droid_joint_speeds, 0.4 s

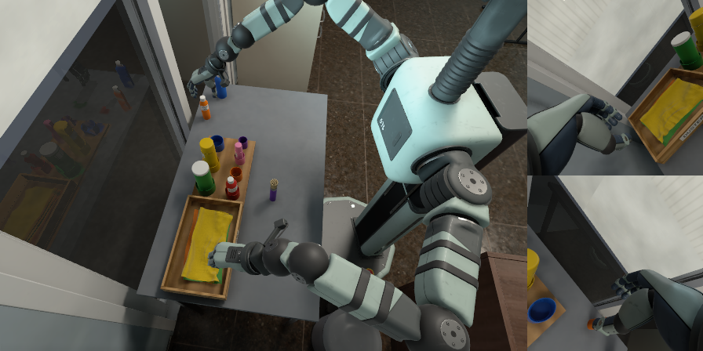R joints 130 18 8 82 14 -9 -14, 643 -297 230, -1 0 -100, 99 -13 -1, 54, tips 12 6 105, 18 72 105, 3 72 105, -10 73 102. L joints 100 65 88 105 54 12 -68, 563 277 257, 13 -5 -99, -96 25 -14, 24, tips 12 -21 104, 17 -58 105, 3 -58 105, -10 -58 102. Torso joints 803. Base. Camera 500 461 971, -5 -50 -87, -100 7 1

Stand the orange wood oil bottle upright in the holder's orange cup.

[-0.21, 0.19, -0.14, -0.52, -0.12, -0.27, -0.13, 0.33, 0.000, 0.000, 0.000, 0.000, 0.000, 0.000, 0.000, 0.000, 0.000, 0.000, 0.000, 0.000, 0.00, 0.00, 0.00, 0.00, 0.00, 0.00, 0.00, 0.69, 0.000, 0.000, 0.000, 0.000, 0.000, 0.000, 0.000, 0.000, 0.000, 0.000, 0.000, 0.000, 0.000, 0.000, 0.000, 0.000]
